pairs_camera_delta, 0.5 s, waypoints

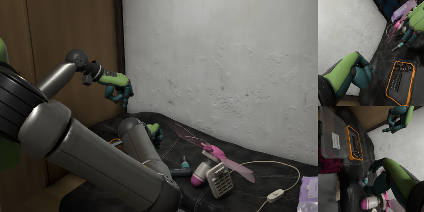R -10 147 1492, 46 68 56, -14 -57 81, 50, tips 15 14 124, 24 79 126, 6 80 125, -10 40 66, -22 39 60. L -117 -5 1626, 19 82 54, -96 26 -5, 0, tips 21 -44 81, 17 -48 124, 6 -44 74, -10 -40 66, -22 -39 60. Camera 1590, -1 -91 -41

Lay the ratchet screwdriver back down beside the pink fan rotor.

R: position x=+0 y=+0 z=+0 grip=+1 thumb thumb_x=+1 thumb_y=+0 thumb_z=+0 index index_x=+0 index_y=+0 index_z=+0 middle middle_x=+0 middle_y=+0 middle_z=+0 ring ring_x=+0 ring_y=+0 ring_z=+0 little little_x=+0 little_y=+0 little_z=+0 | L: grip=+96 thumb thumb_x=-6 thumb_y=+54 thumb_z=+43 index index_x=+4 index_y=-58 index_z=+0 middle middle_x=-2 middle_y=-61 middle_z=+51 ring ring_x=-2 ring_y=-59 ring_z=+57 little little_x=-6 little_y=-58 little_z=+46
